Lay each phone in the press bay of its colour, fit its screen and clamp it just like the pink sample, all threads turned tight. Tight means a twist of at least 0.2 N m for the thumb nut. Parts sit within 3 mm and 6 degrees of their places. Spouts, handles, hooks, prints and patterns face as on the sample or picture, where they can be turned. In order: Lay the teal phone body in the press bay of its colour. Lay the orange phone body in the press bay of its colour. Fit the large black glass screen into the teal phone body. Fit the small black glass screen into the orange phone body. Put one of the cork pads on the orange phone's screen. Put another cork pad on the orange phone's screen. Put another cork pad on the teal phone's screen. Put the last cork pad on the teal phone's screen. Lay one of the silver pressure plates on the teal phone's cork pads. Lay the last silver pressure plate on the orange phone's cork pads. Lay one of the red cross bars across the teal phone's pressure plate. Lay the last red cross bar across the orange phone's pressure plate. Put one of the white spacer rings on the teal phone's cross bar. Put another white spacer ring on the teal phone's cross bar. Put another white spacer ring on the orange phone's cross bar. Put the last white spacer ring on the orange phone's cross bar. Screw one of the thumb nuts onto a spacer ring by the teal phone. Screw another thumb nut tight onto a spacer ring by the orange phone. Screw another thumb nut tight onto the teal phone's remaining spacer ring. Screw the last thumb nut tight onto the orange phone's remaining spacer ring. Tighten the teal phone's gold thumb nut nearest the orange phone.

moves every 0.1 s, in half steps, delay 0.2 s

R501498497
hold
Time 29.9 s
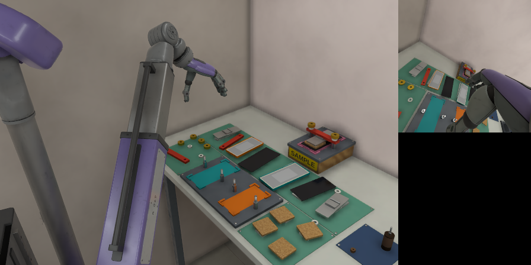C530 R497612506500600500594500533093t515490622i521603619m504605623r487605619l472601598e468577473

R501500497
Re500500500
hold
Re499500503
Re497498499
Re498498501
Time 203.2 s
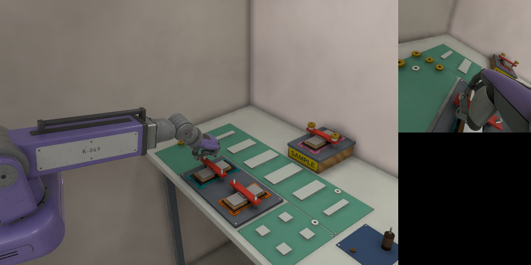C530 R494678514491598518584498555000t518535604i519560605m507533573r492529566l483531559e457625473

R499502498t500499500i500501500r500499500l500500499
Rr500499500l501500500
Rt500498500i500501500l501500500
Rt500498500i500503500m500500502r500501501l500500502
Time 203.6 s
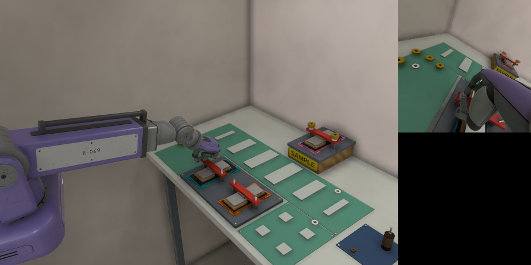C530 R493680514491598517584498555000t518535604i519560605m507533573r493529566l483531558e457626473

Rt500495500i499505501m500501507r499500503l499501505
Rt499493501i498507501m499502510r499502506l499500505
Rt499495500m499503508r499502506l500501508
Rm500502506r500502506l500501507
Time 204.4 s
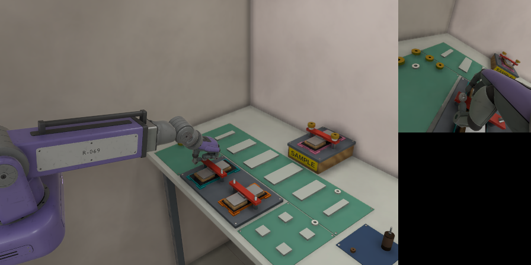C530 R493680514491598517584498555011t517526604i517569606m507536585r492531576l482532569e457626473

hold
R496484512497502499500t500499500i500501500l500500501
R487472530493504497500
R473480564492510496500
R462496595492514496500
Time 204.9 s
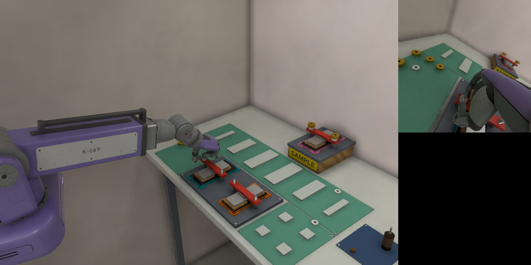C530 R492677517492599515585498553012t517526604i517570606m507536586r492532578l482532570e455623476

R455510616492518498500
R453520620492518498500
R458524607493516497500
R465524585493514497500
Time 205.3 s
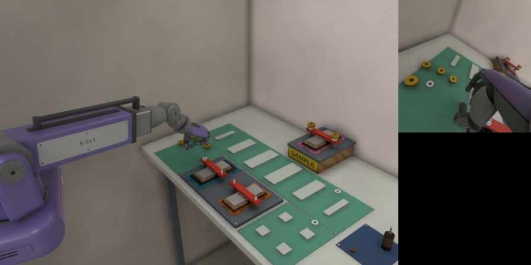C530 R485678536495599510589500545013t517525604i517570606m507536586r492532578l482532570e449623493

R477518556493510497500
R486510533492506498500
R494504516492502498500
R496500508492500498500
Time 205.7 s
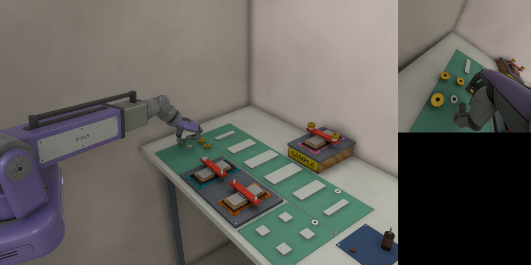C530 R479683552498600505593500537013t517525604i517570606m507536586r492532578l482532570e442627514

R498500501
hold
hold
hold
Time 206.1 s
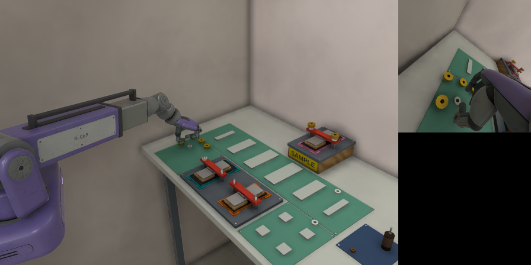C530 R478683554499600500593501536013t517525604i517570606m507536586r492532578l482532570e441628519

R499510498
R499524498
R502532499
R501532497t500502500i500498499
R501526497t500505500i500494499
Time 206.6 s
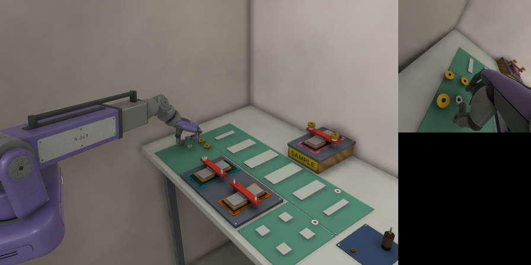C530 R478686554499600500593501536013t517525604i517570606m507536586r492532578l482532570e441630519

R499516498
Ri500495500
R499502498t500502500i500495499
Rt500502500i500495499
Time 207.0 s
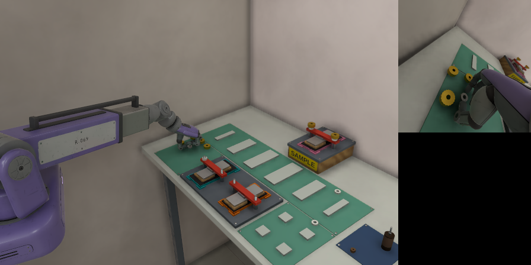C530 R478691554499600500593501536007t517529604i518565605m507536586r492532578l482532570e441635519

Rt500502500i500496499
Rt500499499i500499500
Rt501502498i501498499m500499498r500499497l501500499
Ri501497499m500498496r500499496l502499496
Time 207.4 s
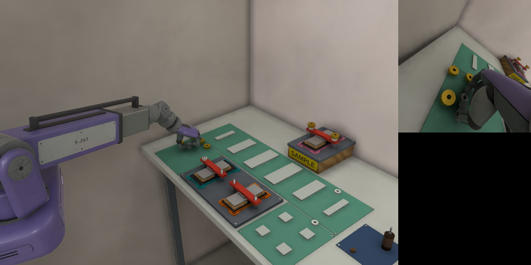C530 R478692554499600500593500536002t517531604i519561604m507536586r492532578l482532570e441635519

Rt500504499i500496499m500498496r500499496
Ri500496499m500498496r500499496l502499496
Rt500503499m500498496r500499496l501499496
R501500497i501496498m500499496r500499496l501499496
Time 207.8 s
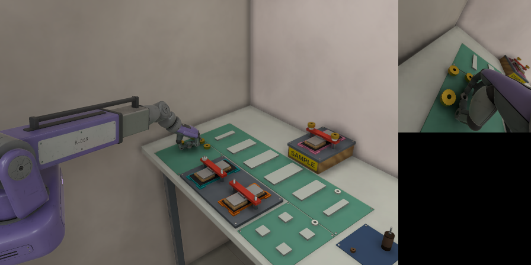C530 R478692554499600500593501536000t518532604i519560604m507535583r492531575l483531567e441635519

R501496497m500499496r500499496l501500497
R501490497m500499496r500499496l501500498
R505478489m500499496r500499496l500501498
R512464475t500503498i501495498m500500497r500500496
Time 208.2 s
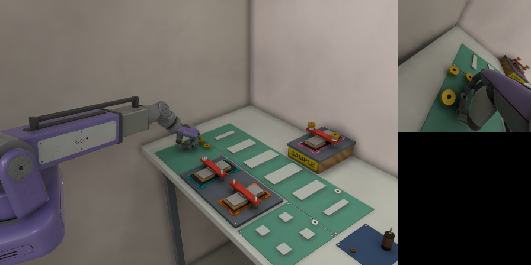C530 R478691554499600500593501536000t518533604i519560604m507533578r492529571l483530562e441635519

R523454448
R538452417m500500498r500500497l501500500
R547452394
R552454386
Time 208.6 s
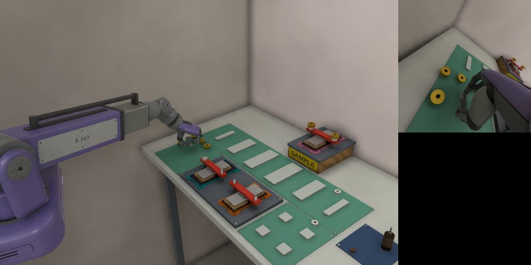C530 R481685549499600500593501536000t518534604i519560604m507533574r492529567l483531559e443629514

R554456383
R554462383
R555470380
R555480380
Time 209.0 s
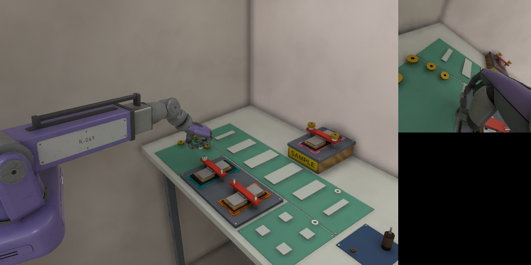C530 R491676526499600501593501536000t518534604i519560604m507532573r492529566l483531559e450621494

R551488389499500498500
R543492409
R531498434
R518502459
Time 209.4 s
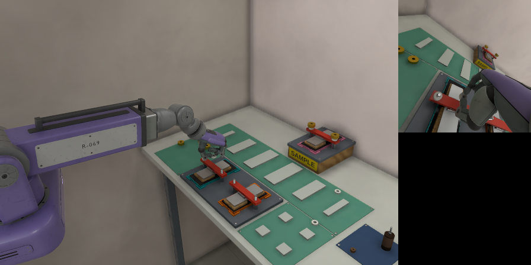C530 R503671502499600501593501537000t518534604i519560604m507532573r492529566l483531559e458617474

R509506477
R504506488
hold
R501500497
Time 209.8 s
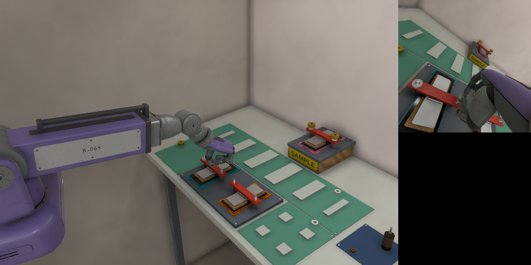C530 R508672492499600500593500537000t518534604i519560604m507532573r492529566l483531559e462618466

hold
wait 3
R497504499
R497508499
R499514498
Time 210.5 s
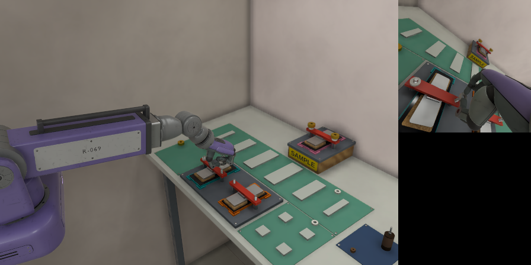C530 R508673492500600500593500536000t518534604i519560604m507532573r492529566l483531559e462618466

R499518498
R499520498
R500518500
R501516497
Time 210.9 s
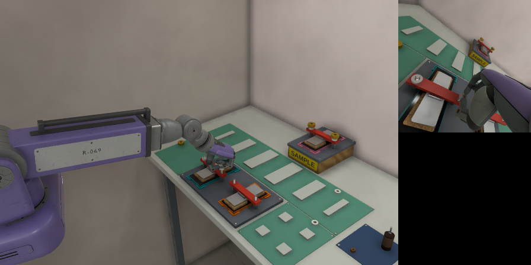C530 R507676492499600500593500536000t518534604i519560604m507532573r492529566l483531559e462621466

R501514497t499502499i500496498
R499508498500502500500t500501499i500499499r500500499l500500501
Rt500499500i500501500r500501500l500500499
Rr499500500l501500500
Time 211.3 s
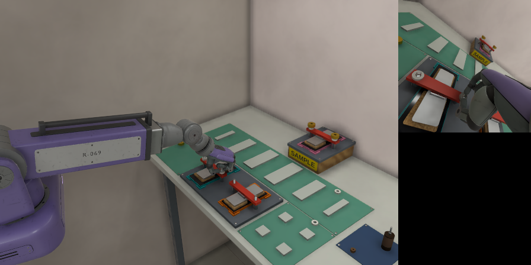C530 R508680492499600500593500536000t518534604i519560604m507532573r492529566l483531559e462624466

Rt500498500i500501501r500499500l501500500
R501498497t500498500i500502501r500499500
Rt500497500i500503501
Rt500494500i499507501m500501504r500501502l500500502
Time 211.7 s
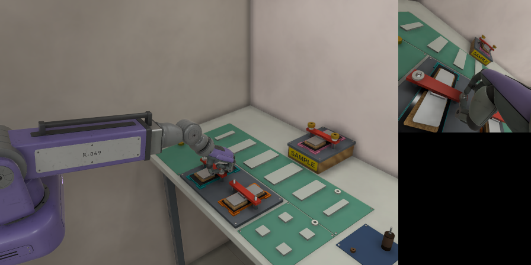C530 R508680492500600500593500536000t518533604i519561605m507532573r492528567l483531558e462624466

Rm500502508r499502505l499500505
Rt499497500m500503509r499501505
Ri499502500m499502508r499500505l499501508
Rm499502506r500500505
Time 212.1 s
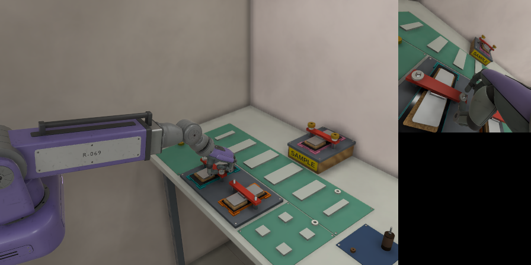C530 R508680492500600500593500536009t518527604i518568606m507534579r492530571l483530562e462624466

Rr500501503l500501505
Rm500501502r500501502
Rr500501502l500501502
Rl500501502
hold
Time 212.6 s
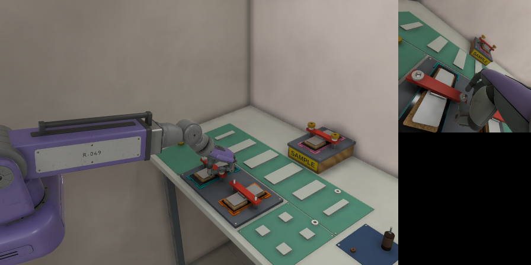C530 R508680492500600500593500536011t517527604i517569606m506536586r492531577l482532569e462624466

hold
R509482489t500499500
R523468477500502500500
R551468454500504500500
R577480435500508500500
R596490420500510500500
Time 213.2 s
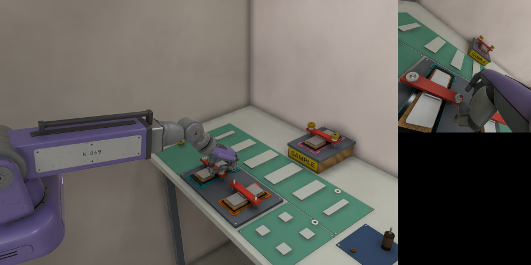C530 R510676490500600500594500535012t517526604i517569606m506536586r492531578l482532570e464622465

R601498414500510500500
R603504410499510498500
R602506411499510498500
R602514411499510498500
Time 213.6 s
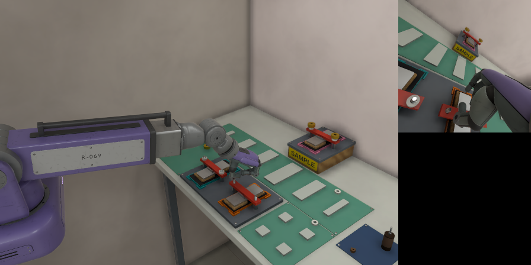C530 R531674473499600500596501529012t517526604i517569606m506536586r492531578l482532570e485620452

R602520411499510498500
R600524415499510498500
R596526417499510498500
R584526428499508498500
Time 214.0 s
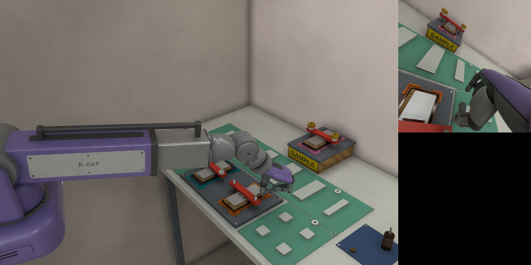C530 R550677458499600500597501523012t517526604i517569606m506536586r492531578l482532570e499623442

R567520441499506498500
R544512461499504498500
R525506476499504498500
R511502488
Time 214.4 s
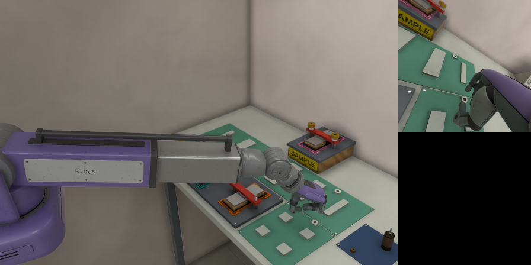C530 R567682443499600500598501518012t517526604i517569606m506536586r492531578l482532570e516627431

R506500494
R501500497500500500500
hold
R499498498
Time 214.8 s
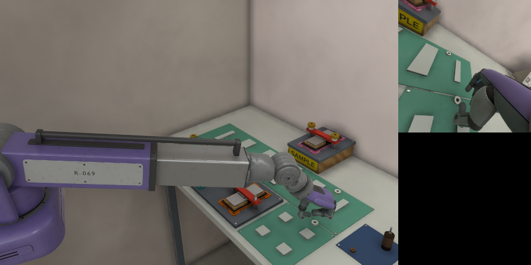C530 R571683439499600500599501516012t517526604i517569606m506536586r492531578l482532570e520629429

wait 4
R498498501
hold
hold
hold
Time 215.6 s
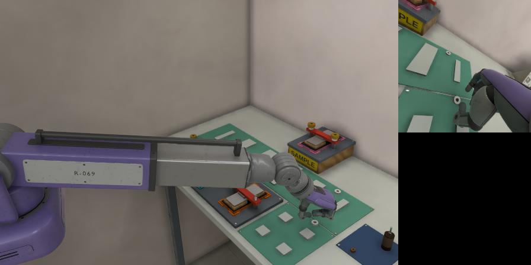C530 R571684439499600500599501516012t517526604i517569606m506536586r492531578l482532570e520629429

R498510501
R498522504
R498530504502500499500
R497530499t500502500i500498499
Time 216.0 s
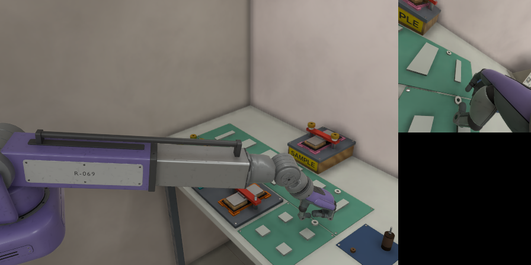C530 R571685440499600500599501516012t517526604i517569606m506536586r492531578l482532570e520629429

R499524498t500505500i500495499
R499516498
Ri501495500
Rt500502500i501495500
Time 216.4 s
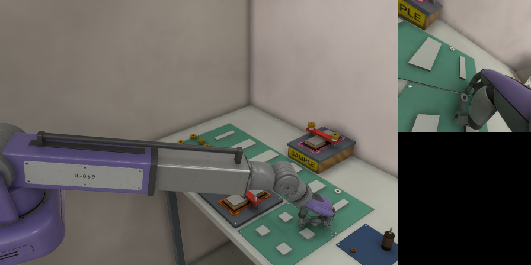C530 R571691440500600500599500516008t517529604i518566605m506536586r492531578l482532570e520635429

Ri501495499
Rt500502500i500495499
Rt500500499i500499499
Rt500502498i500497498m500499497r500499497l501500498
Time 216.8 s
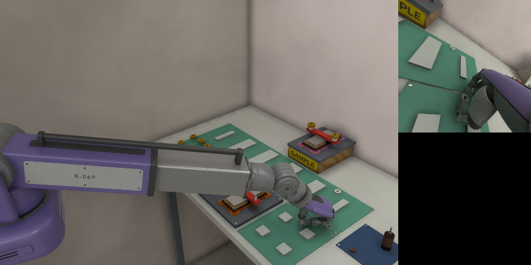C530 R571691440500600500599500516002t517531604i519561605m506536586r492531578l482532570e520636429

Rt501502498m500498496r500499496l502499496
Rt501504499i501496499m500498496r500499496
Rt500503499i501496499m500498496r500499496l501499496
Rm500498496r500499496l501499496
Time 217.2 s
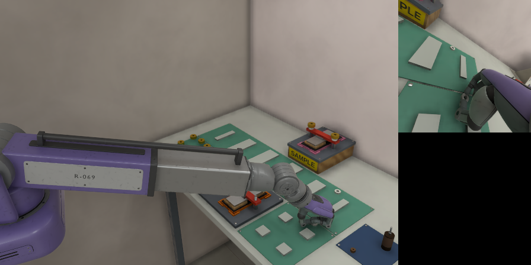C530 R571692440500600500599500516001t518532604i519560604m506535583r492530576l483532567e520636430

Rt500503498m500499496r500499496
R499498498m500499496r500499496l501500497
R499492498i500496498m501499496r500499496
R496478501m501499496r500500496l500500498
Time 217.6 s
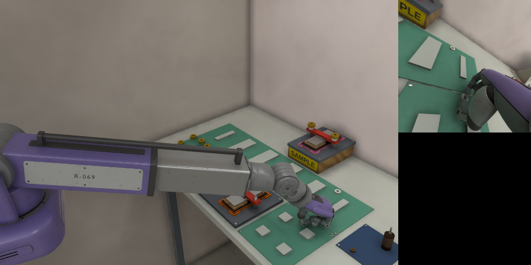C530 R571691440500600500599500516000t518533604i519560604m506533578r492529571l483530563e520635429

R491462504t499501498m500500497
R470450513t499500499i501497498m500501500l500501500
R439446524m500501502r500501499l500501502
R412446534m500501503r500501500l500501503
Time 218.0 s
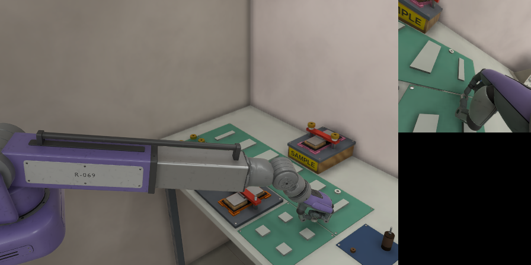C530 R570686441500600500599500516000t518534604i519560604m507532574r492529568l483530560e519632430

R399448540i500498499r500501501
R394454544
R393464542t499502499i500497499
R406474539i501496499r499500499
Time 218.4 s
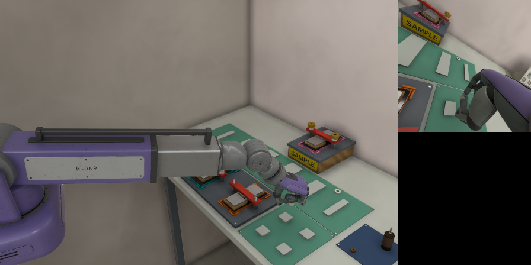C530 R549675449500600500599500516000t518533604i519560604m507533577r492530570l483531562e498621437

R423482532t500503498i501495498m500500499r499500498l501500500
R448492520t500503498m500500498r500500497l501500499
R469502511t500503498i501494497m500499497r500500496l501500498
R483506507i501495497
